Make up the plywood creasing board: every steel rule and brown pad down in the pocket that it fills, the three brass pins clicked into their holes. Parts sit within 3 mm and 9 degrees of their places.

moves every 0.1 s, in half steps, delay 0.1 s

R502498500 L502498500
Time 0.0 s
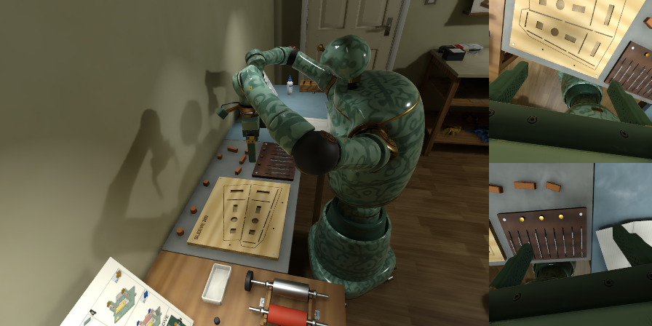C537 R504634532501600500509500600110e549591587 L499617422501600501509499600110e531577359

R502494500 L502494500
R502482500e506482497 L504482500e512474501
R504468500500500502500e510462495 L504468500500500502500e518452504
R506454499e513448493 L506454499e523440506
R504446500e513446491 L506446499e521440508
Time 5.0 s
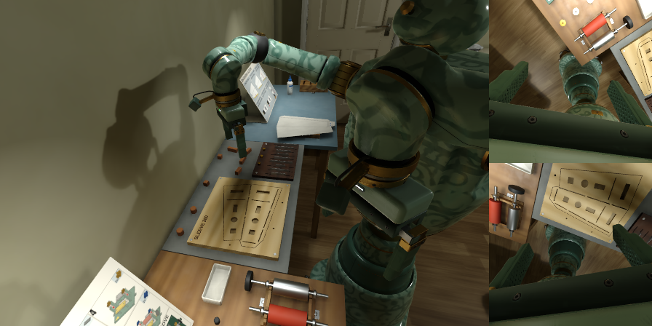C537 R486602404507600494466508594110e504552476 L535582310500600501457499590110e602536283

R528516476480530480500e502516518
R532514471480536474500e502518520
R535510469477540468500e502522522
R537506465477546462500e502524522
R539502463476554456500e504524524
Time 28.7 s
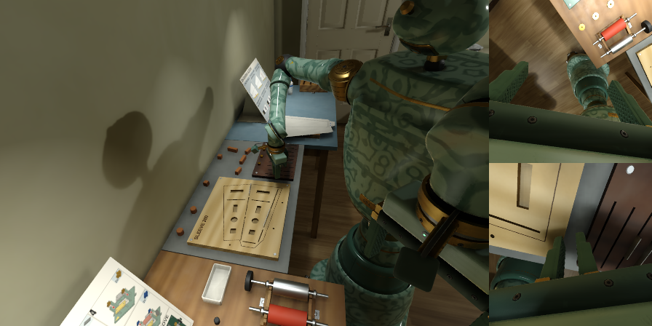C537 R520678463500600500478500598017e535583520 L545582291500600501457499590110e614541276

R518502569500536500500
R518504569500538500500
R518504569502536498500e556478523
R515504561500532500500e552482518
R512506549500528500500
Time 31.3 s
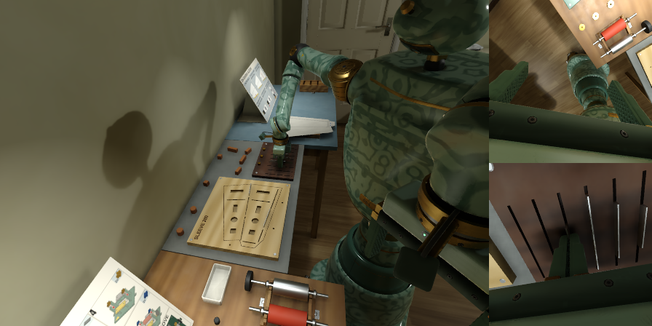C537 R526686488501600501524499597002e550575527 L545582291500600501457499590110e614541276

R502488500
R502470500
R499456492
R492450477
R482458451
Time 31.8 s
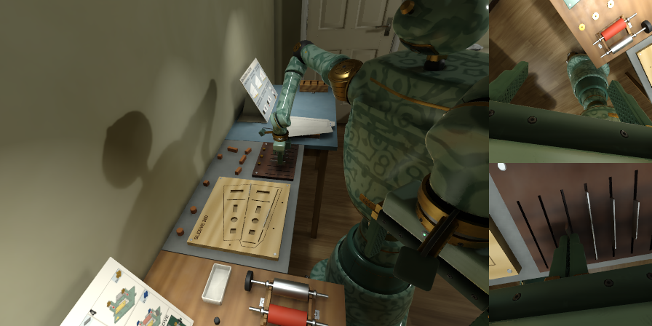C537 R526680487500600500524499597002e554573528 L545582291500600501457499590110e614541276

R471476422 L500500500
R465490401
R463496395
R463496395
R465498397
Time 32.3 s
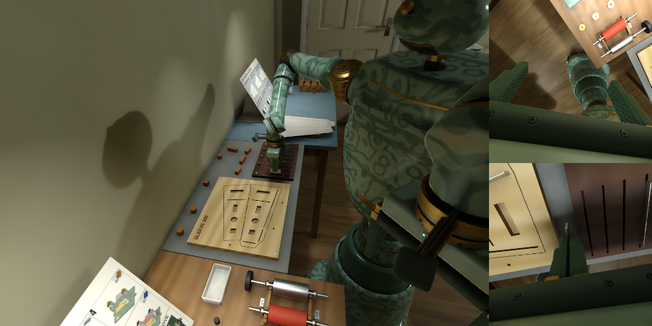C537 R519675467501600501524499597002e540579523 L545582291500600501457499590110e614541276

R465498395e410532431
R463498395
R461498397
R465500397
R463498397
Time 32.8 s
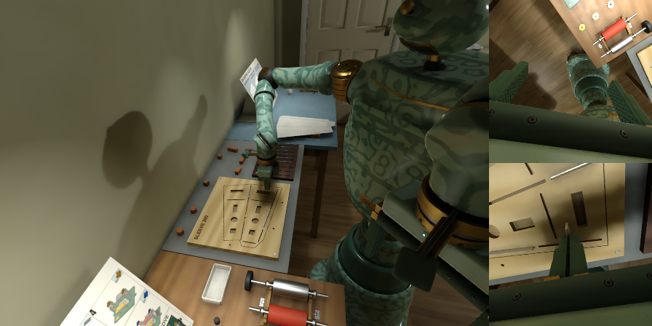C537 R508675437501600501524499597002e517588504 L545582291500600501457499590110e614541276

R463498397
R463498395
R465500395
R465500397
R463502397
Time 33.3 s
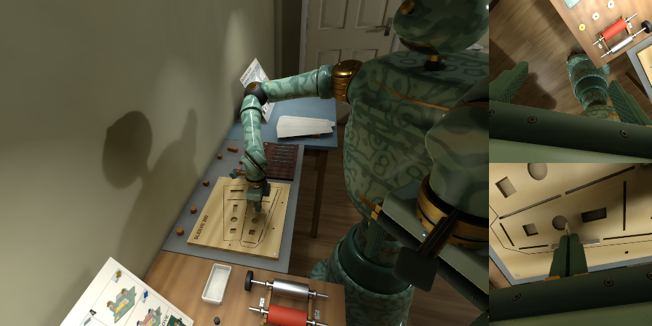C537 R498675409501600501524499597002e503593478 L545582291500600501457499590110e614541276

R466504405
R471504416
R477508438
R485514461
R492514483
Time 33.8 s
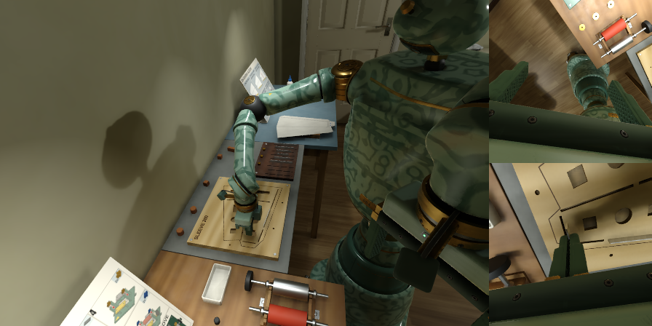C537 R490677387501600501524499597002e499596455 L545582291500600501457499590110e614541276

R497506494
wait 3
R500500502
hold
R500500504
hold
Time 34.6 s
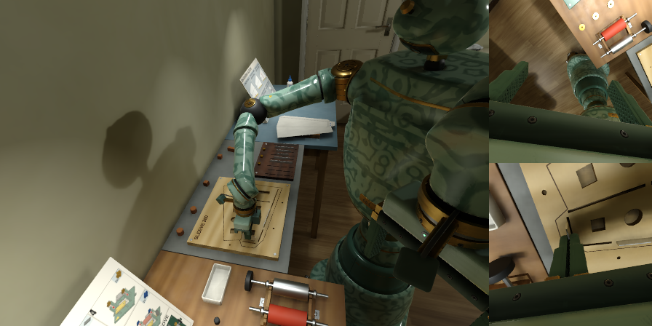C537 R489679385500600500524500597002e500598452 L545582291500600501457499590110e614541276

hold
hold
R500510500
R500520502
R500520502
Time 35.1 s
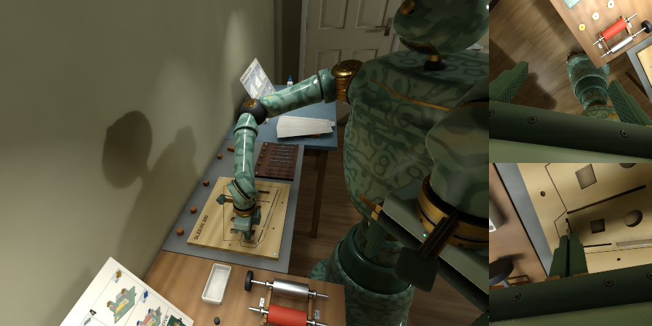C537 R489680386500600500524499597002e500598453 L545582291500600501457499590110e614541276

R500514500
R500512500
R500512500
R500514502
R500514502
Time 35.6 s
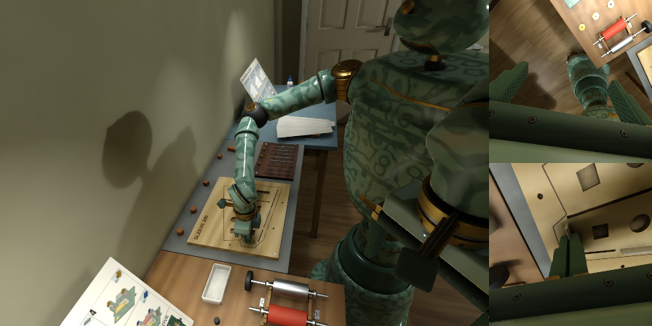C537 R489684386500600500524500597002e501601452 L545582291500600501457499590110e614541276

R500508502
hold
hold
R500502502500500500512
hold
hold
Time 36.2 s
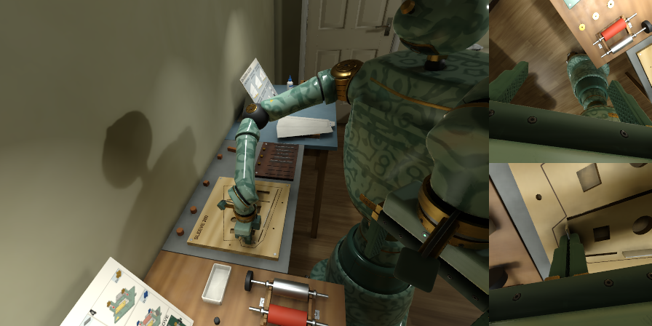C537 R489686386500600500524500597013e501602452 L545582291500600501457499590110e614541276

hold
R502488500
R502470500
R508462517500500500503
R518470549
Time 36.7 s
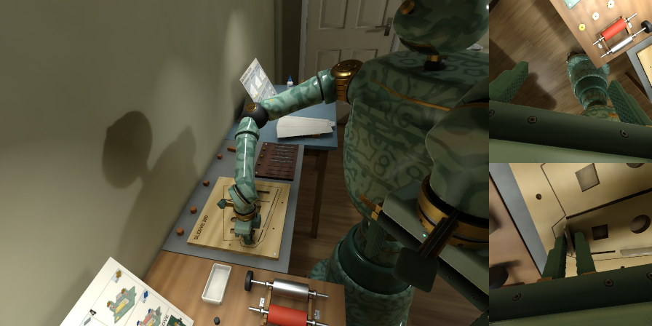C537 R489683386500600500524500597014e501600452 L545582291500600501457499590110e614541276

R529482578
R534490597
R539496607
R541498609
R541500609
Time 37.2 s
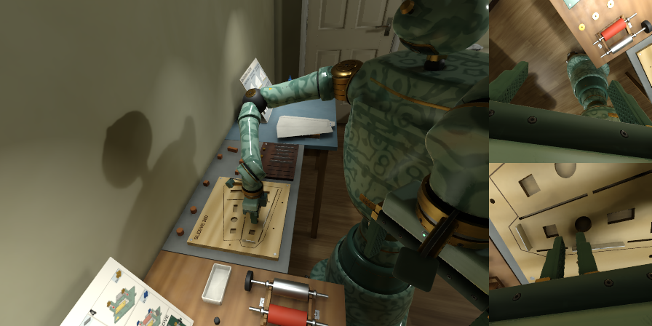C537 R496678406500600500524500597017e502596473 L545582291500600501457499590110e614541276

R541500609
R541500609
R539500607
R539502607
R541502607
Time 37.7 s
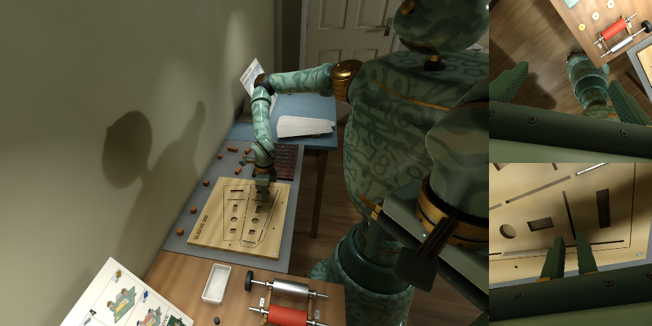C537 R507678434500600500524500597017e514592500 L545582291500600501457499590110e614541276

R541500607
R539500607
R539502607
R539502607
R539502607e588458547
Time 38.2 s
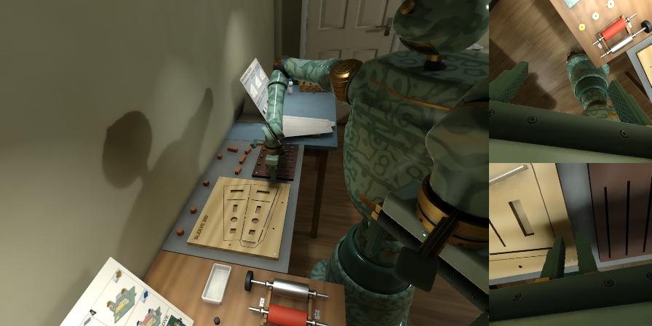C537 R518678463500600500524500597017e535582520 L545582291500600501457499590110e614541276

R539504607
R537504599
R532506588
R524510566
R516514543
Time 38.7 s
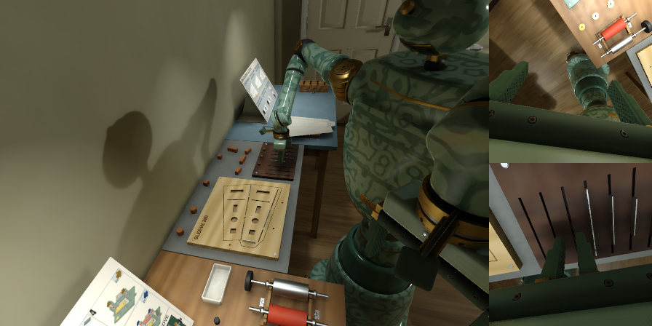C537 R528679489500600500523500597017e556571529 L545582291500600501457499590110e614541276

R508512521
R503506508
hold
hold
hold
hold
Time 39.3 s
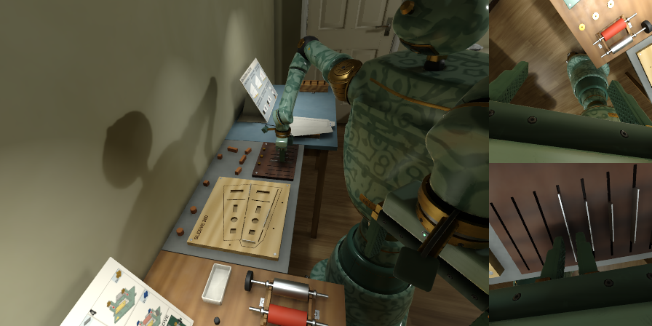C537 R530682495501600500524500597017e559569529 L545582291500600501457499590110e614541276

hold
R500498498
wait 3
R502506500
R502512500
R502516500
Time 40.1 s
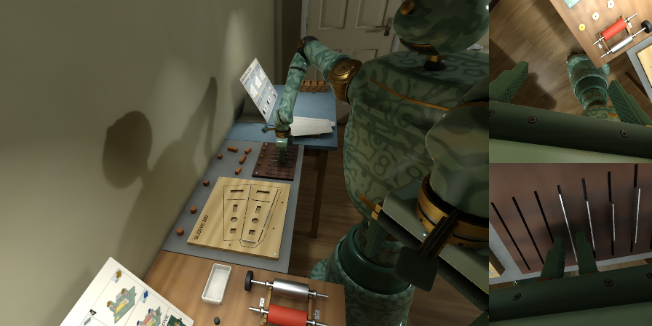C537 R530682495501600500523500597017e558570529 L545582291500600501457499590110e614541276

R500518500
R500516498
R500510500
R500504500
hold
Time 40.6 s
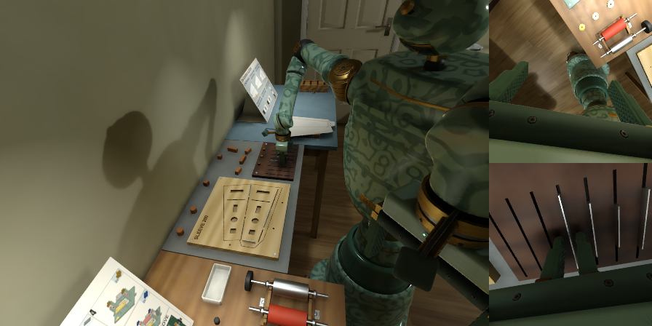C537 R530686495501600500523499597017e555572528 L545582291500600501457499590110e614541276

hold
R500498500500500500483
hold
hold
hold
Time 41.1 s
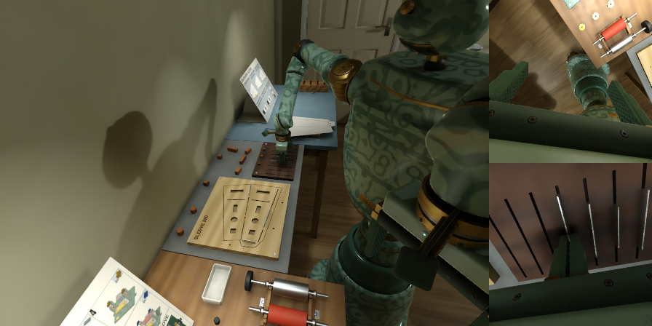C537 R530686495501600500524499597002e555572528 L545582291500600501457499590110e614541276

R502496500
R502482500
R500464498e531488505
R495452488500494500500
R490450477500488500500
R482466457500478500500
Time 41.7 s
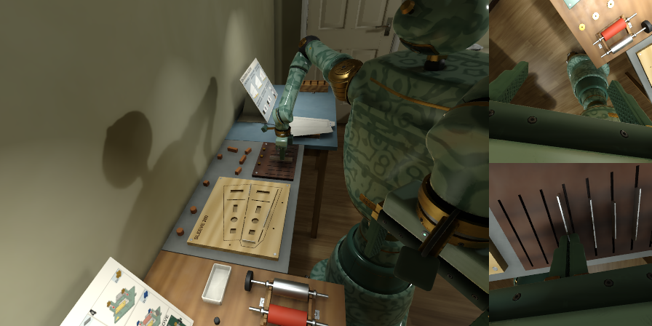C537 R529678493500600500521500598002e560569529 L545582291500600501457499590110e614541276

R471484440500468500500
R466494431500464500500
R464498429500464500500
R466498429500462500500
R466496429500462500500
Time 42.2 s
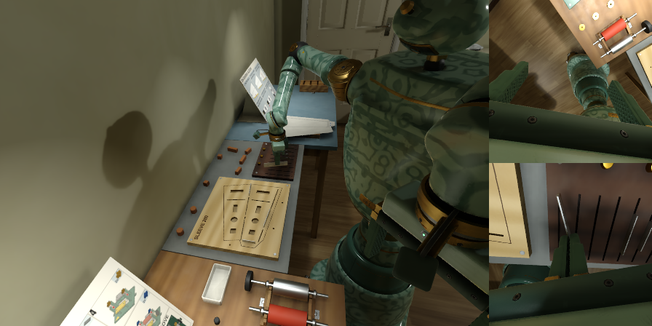C537 R521675477501600501491500600002e550574527 L545582291500600501457499590110e614541276

R466496429500464502500
R466498429500464502500
R466500431500464500500
R466498431500464500500
R466498431498464500500
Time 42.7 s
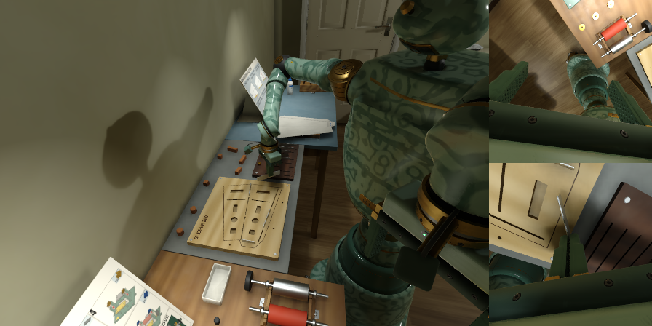C537 R512675458501600501459499591002e533583518 L545582291500600501457499590110e614541276

R466498429498462500500e441522447
R466500429500462500500
R466498429500464502500
R466498431500464502500
R466498431500464500500
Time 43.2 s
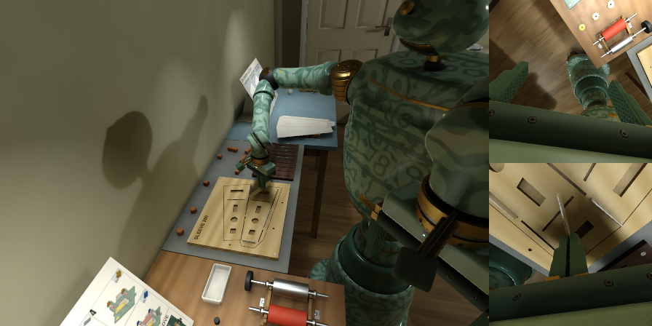C537 R502675439500600501430500572002e518589505 L545582291500600501457499590110e614541276

R466500431500464500500
R466500429498464502500
R466500429498464502500
R466500431500464500500
R466502431500462500500
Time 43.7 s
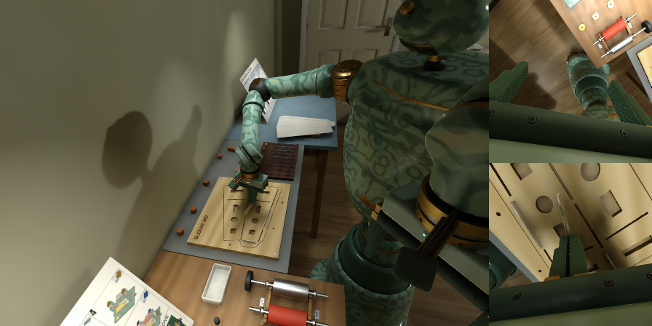C537 R493675420500600500411500545002e507593488 L545582291500600501457499590110e614541276

R468502430498464500500
R471504438498468502500
R476506448500474502500
R483510465500482502500
R490512481498490500500
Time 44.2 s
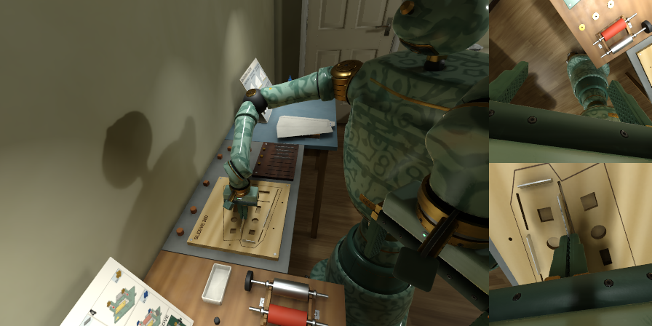C537 R485677404501600501401500517002e502597471 L545582291500600501457499590110e614541276

R497510492498496500500
hold
hold
R500498500
R500500500
R500508500
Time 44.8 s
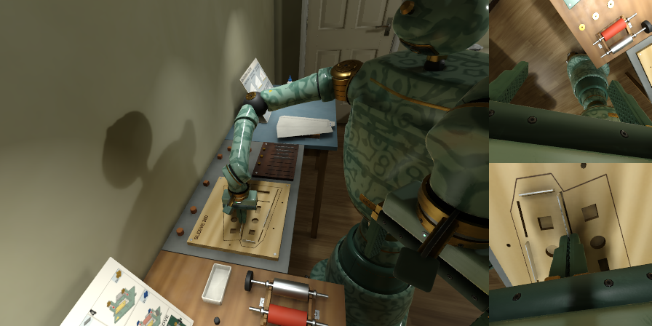C537 R484679403500600500401500514002e501598468 L545582291500600501457499590110e614541276

R500516502
R500518502
R502514502
R502512500
R500512500
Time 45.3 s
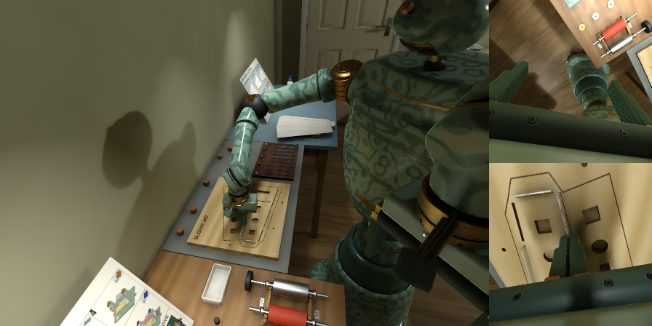C537 R484683403500600500401500514002e502600468 L545582291500600501457499590110e614541276

R500514500
R500514500
hold
hold
R500502500500498500512
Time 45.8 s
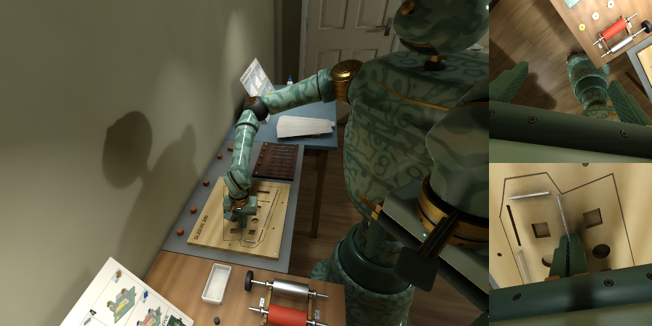C537 R484686403500600500401500514002e502602467 L545582291500600501457499590110e614541276

hold
hold
hold
R502494502
R502478502
R502464504500502500503
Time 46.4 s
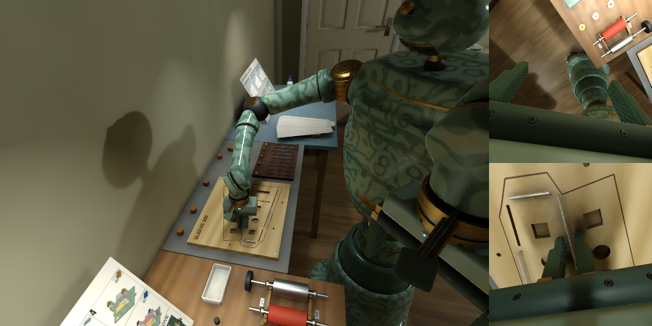C537 R484686403501600500401500513014e502602467 L545582291500600501457499590110e614541276

R512466525500512500500
R522476548500524500500
R530488568500532500500
R535494577500536500500
R539498581502538500500
